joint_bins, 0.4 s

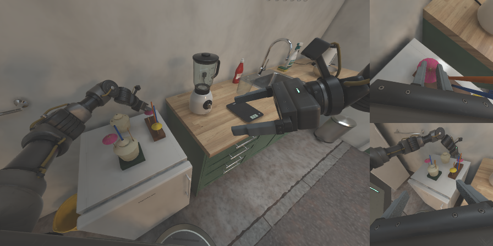R joints 118 60 -79 144 -38 13 -54, 368 -109 453, 23 84 -50, 97 -26 0, 110. L joints 72 33 -61 56 -58 -12 -112, 772 294 137, 54 -31 -78, -50 -87 0, 23. Torso joints 792. Camera 132 5 641, 71 5 -70, 7 -100 0

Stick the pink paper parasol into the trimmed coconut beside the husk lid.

128 128 128 128 128 128 128 255 128 128 127 128 128 127 128 0 128
